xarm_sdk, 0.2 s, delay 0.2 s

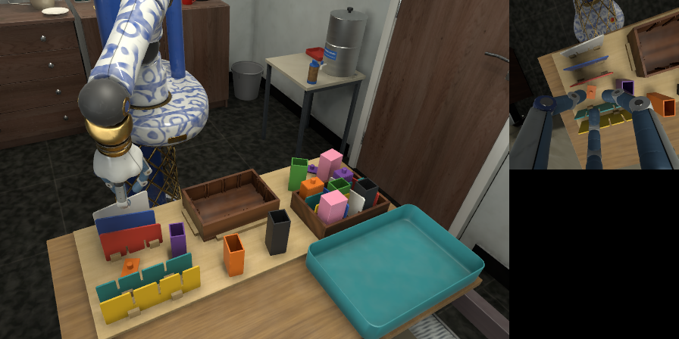R 518 -175 227, -26 6 -96, 73 67 -16, 28, tips 0 -22 146, 19 11 147, -19 11 147. Base. Camera 1154 -259 758, -67 42 -61, 49 87 6
arm.set_servo_cartesian([517.6, -174.9, 226.9, -170.7, -12.4, 130.4])
arm.set_gripper_position(167)
arm.move_thumb(0.0, -22.1, 146.4)
arm.move_index(18.8, 11.2, 146.8)
arm.move_middle(-18.9, 11.2, 146.8)
base.move(0.0, 0.0, 0.0)

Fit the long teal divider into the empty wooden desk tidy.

arm.set_servo_cartesian([582.7, -173.1, 184.8, -179.2, -19.4, 101.1])
arm.set_gripper_position(165)
arm.move_index(18.7, 10.6, 147.1)
arm.move_middle(-18.7, 10.6, 147.1)
base.move(-0.1, 0.1, 0.0)
